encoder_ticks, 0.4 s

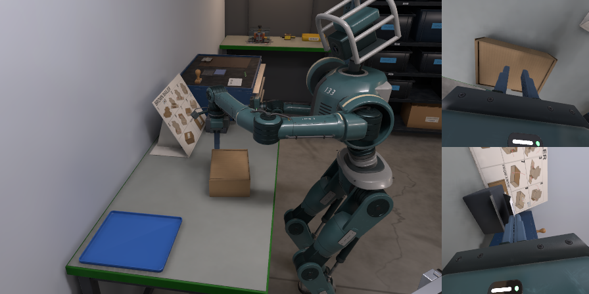R joints -34 32 27 117 8 -10 -58, 421 -484 119, 98 -19 -9, 9 -2 100, 0. L joints 90 8 -86 70 -92 94 -119, 519 -2 171, 1 0 -100, -1 -100 0, 26. Torso joints 384. Base. Camera 502 1295 863, 0 -88 -48, -100 1 -1
1662,2411,2356,3381,2142,1936,1388,0,3068,2140,1074,2848,999,3117,698,26,384,0,0,2048

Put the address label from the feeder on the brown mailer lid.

1644,2422,2377,3412,2151,1914,1398,0,3068,2140,1074,2848,999,3117,698,26,384,0,0,2048
